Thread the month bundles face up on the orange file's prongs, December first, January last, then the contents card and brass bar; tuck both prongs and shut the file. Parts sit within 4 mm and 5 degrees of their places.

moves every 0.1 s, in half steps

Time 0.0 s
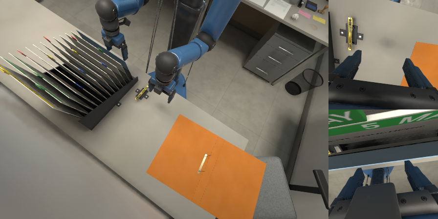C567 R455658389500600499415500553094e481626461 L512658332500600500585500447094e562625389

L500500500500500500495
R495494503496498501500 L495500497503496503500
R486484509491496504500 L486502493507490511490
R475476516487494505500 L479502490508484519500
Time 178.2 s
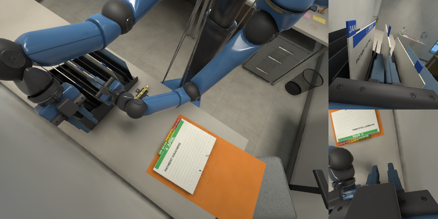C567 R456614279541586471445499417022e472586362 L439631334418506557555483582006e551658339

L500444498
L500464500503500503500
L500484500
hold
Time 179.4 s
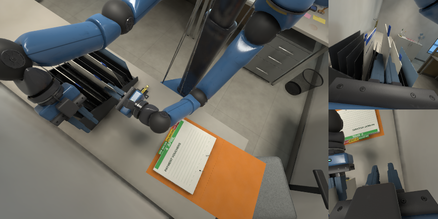C567 R456614279541586471445499417022e472586362 L463622317418505556555482582006e561660332

L591498442
L591498442
L591498442
L591500442
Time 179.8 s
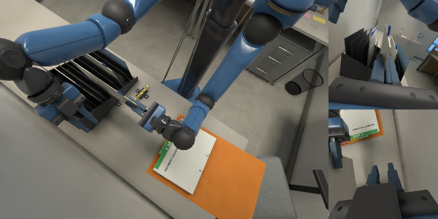C567 R456614279541586471445499417022e472586362 L483622304418505556555482582006e570661327

L591500442
L591498440
L585500440
L557514434496500499500
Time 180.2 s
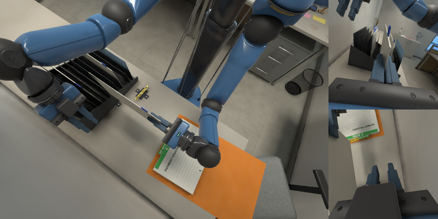C567 R456614279541586471445499417022e471586362 L502623291418505556555483582006e577660321

R502500502 L520528428489498498500
R508504500502500500500 L488538423487498497500
R516508498504498499500 L468542423485498495500
R524512499504498499500 L453540429485498495500
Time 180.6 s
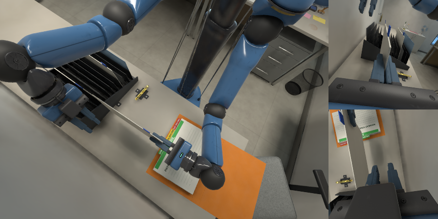C567 R458615279542587473445500416022e472586361 L502631274417513555554489584006e576654311

R528516498504498499500 L448534434485498497500
R528526496 L449518448488498501500
R521530495502498498500 L457502463490500502500
R512520497 L473498482
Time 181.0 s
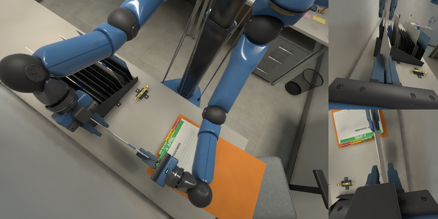C567 R464620278543587475446502416022e475591360 L491635263417518553554497584006e570644303

hold
R500500502
hold
hold
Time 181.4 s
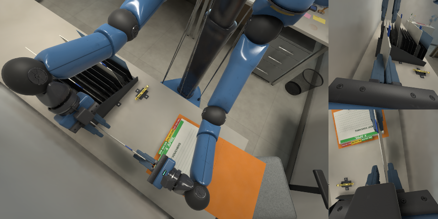C567 R464621278543587475447502415022e475591360 L490635262417519553554497584006e569643302

hold
R509514496503500503500
R519528492503500505500
R526544488
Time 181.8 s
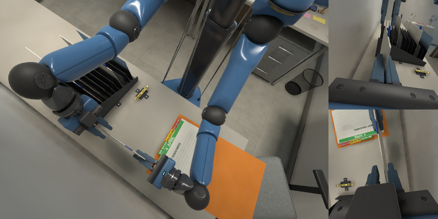C567 R466624277542588476447503415022e477592359 L490635262417519553554497584006e569643302

R527554485
R524548488
R517532492
R507514496
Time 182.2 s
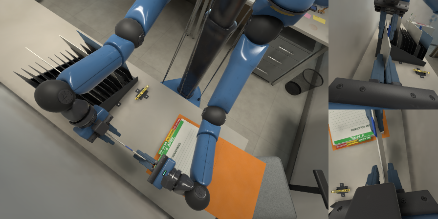C567 R471634274541588477447503415022e480598359 L490635262417519553554497584006e569643302

hold
hold
R500498500500500500478
hold
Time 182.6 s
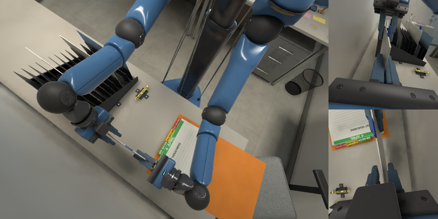C567 R471634274541588477447503415022e480598359 L490635262417519553554497584006e569643302

hold
R500500502
hold
hold
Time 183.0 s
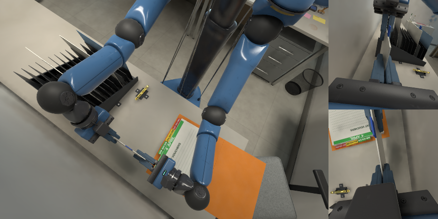C567 R471634274541588476446503416006e480598359 L490635262417519553554497584006e569643302

hold
hold
L500498500500500500514
hold
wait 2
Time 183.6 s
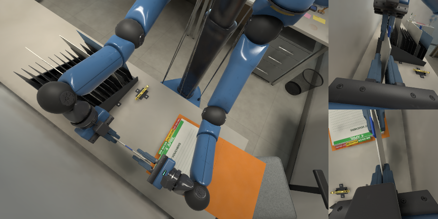C567 R471635274542588477447503416006e480598359 L490635262418519553554498584020e569643302

hold
hold
R500496500 L511498495
R500494500 L527494484
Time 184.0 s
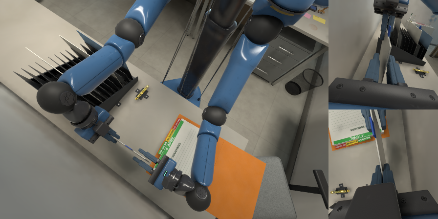C567 R471634274541588477447503415006e480598359 L491635261417519553554497584020e569643302

R498490502 L547488471
R498482502 L565484462
R505482503502504498500 L571486461500498498500
R517488504505512493500 L567494468499494496500
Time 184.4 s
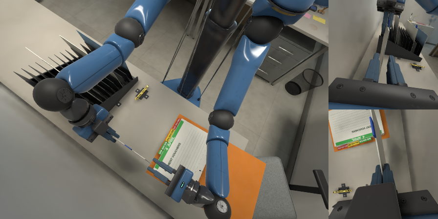C567 R472631274542588476444504417006e480597359 L505632253417520552553497585020e575640297

R528496508507518486500 L561504478498490492500
R537502510510522481500 L554512486495488489500
R544508513512526479500 L547516491495486487497
R550512513511528477500 L546520496497484486500
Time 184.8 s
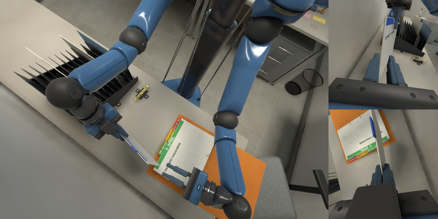C567 R480633276550583474432519429006e482607360 L516635249414528543543496590020e581643298

R552514513511528477500 L545524500497482486500
R554516512511526477500 L541528501494480485500
R556516514511526475500 L540530503494480483500
R555518514513526475500 L540530505494480483496
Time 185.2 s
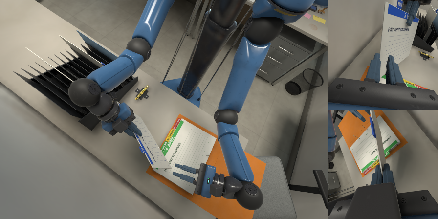C567 R492636278558575469424537447006e486621364 L526642249413540528529495596014e587650304

R553520515513526475500 L543532507494480483500
R553520515511526475500 L543534507496480482500
R548520514510526473500 L543534507496478482500
R544520513510524473500 L545532506494478483500
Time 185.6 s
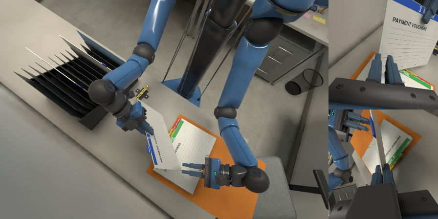C567 R503641281565565462424556466006e491634370 L535649250415552512512496599013e591657312

R540522513510524473500 L545532506494478483500
R536524512508524472500 L545532506494478483500
R533524509506524472500 L546532506494480483500
R532524505506524472500 L548532503496480482500
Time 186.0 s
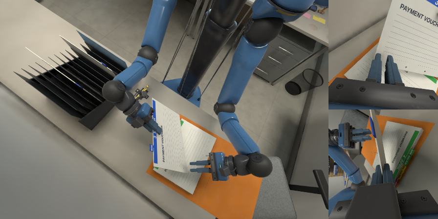C567 R511646283570553453433572483006e495646378 L545656251422563496495501600013e594662320

R529526502503524470500 L550530503496478482500
R526526498503524470500 L552530502494480481500
R523526495504526472500 L552530502496480481500
R523524493502526473500 L552528502496480482500
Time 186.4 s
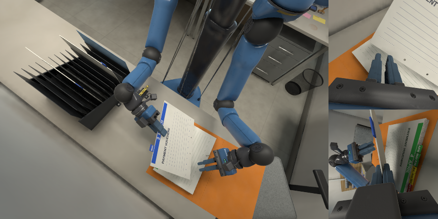C567 R517652282570539440449586497006e500655387 L557663251434572482480506598013e596666327

R523524493502524471500 L551526501496480482500
R522522491503524470500 L553524498496480481500
R520522489503522470500 L551522497496482482500
R520522489503522470500 L547522498496482482500
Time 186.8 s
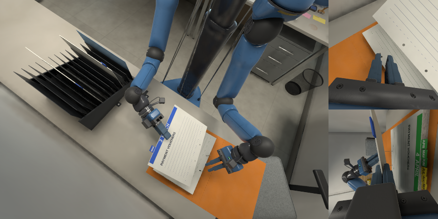C567 R522658279565525428469595506006e505661395 L568669251447579470467513593013e597668333

R520522489502520473500 L542520496496484484500
R520522489501516477500 L538516497497484486500
R522522487500510482500 L534514496497486488500
R522524487497504486500 L528510496500490490500
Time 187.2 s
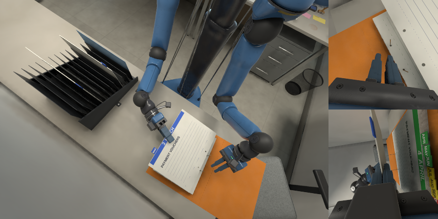C567 R526663277561515422486599508006e509664400 L576672250459583463458519589013e597669336

R519520492 L518506496500494492500
hold
R502500500500500498500 L500500500
L500500502
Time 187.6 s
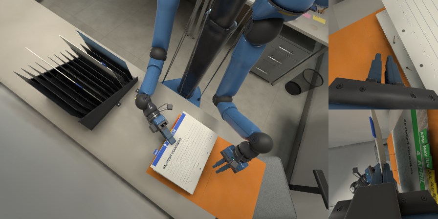C567 R528665276561513422488599508006e509664399 L578673249462584462457520588013e597669336

hold
hold
R510496491498498498500
R521496485498496498500
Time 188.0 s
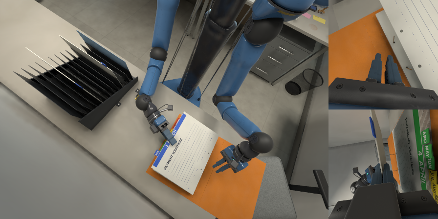C567 R529665274562512422488599507006e509664399 L578673249462584462457520588013e597669337

R522498487
R514502491
R507506496498500498500
R502512500
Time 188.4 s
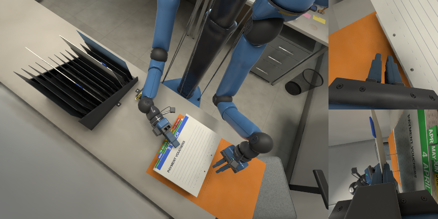C567 R532666272562512423489599506006e510663396 L578673249462584462457520588013e597669337

R498524502
R498534502
R500548500
R502552500502500502500
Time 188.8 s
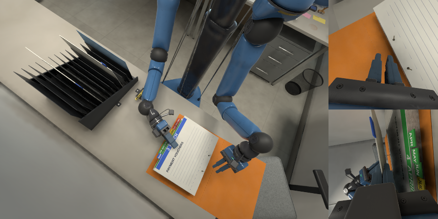C567 R532675272562512423489599506006e510663396 L578673249462584462457520588013e597669337

R500534500
hold
R500500502
hold
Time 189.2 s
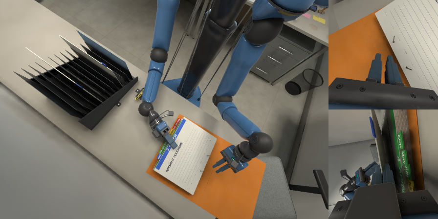C567 R532678273562513423488599507006e510662396 L578673249462584462457520588013e597669337

hold
R500498500
R500498500500500500516
hold
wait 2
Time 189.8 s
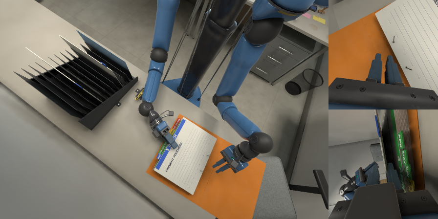C567 R532677273562513423488599507022e510662396 L578673249462584462457520588013e597669337

hold
hold
R500502500504500507500
R498504502511500520500
R493502506515500529500
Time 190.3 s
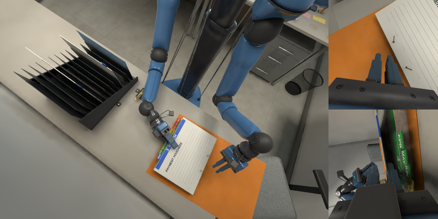C567 R532678273561520424481598511022e510662396 L578673249462584462457520588013e597669337

R486502509517500531500
R462502521514500524500 L493496506500502502500
R428500537 L478494513501504506500
R418500544501498504500 L463490525502508510500
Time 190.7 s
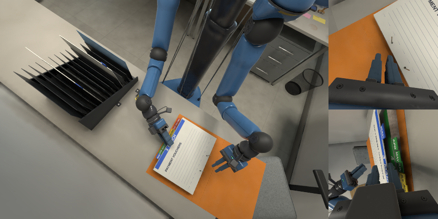C567 R524679278556537426465592520022e509664399 L576672250459584464458519589013e597670337

R430494536497492507500 L450486534503510514500
R450490524497486513500 L441484540504514516500
R466486512496482517500 L437484545506516517500
R476484503495478522500 L434484550507516521500
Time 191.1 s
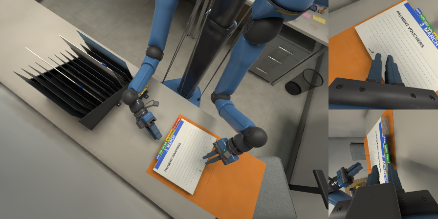C567 R511677284559541431456589514022e503663399 L564669259447580471465511593013e596671340

R485478495495476524500 L426480554507518523500
R488476491495474524500 L423478559507520523500
R491472486496472526500 L420478563509522522500
R491466479496472526500 L418476564509524522500
